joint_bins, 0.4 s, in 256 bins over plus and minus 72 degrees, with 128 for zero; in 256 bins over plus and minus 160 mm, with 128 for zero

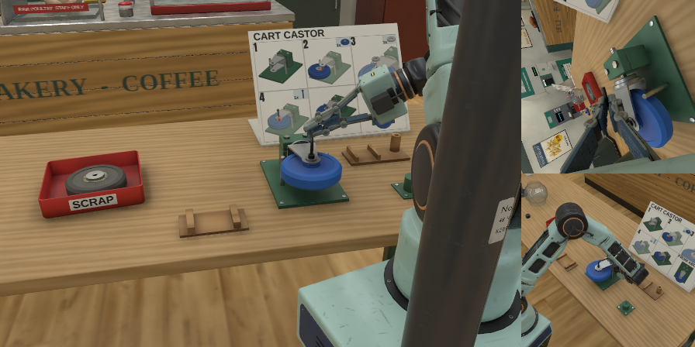R joints 26 40 -17 107 72 79 -58, 520 -94 133, 44 75 -49, -23 -43 -87, 5. Torso joints 255. Base. Camera -267 366 509, 81 -35 -47, -40 -92 -1

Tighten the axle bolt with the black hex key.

129 127 128 131 130 126 127 0 128 128 128 128
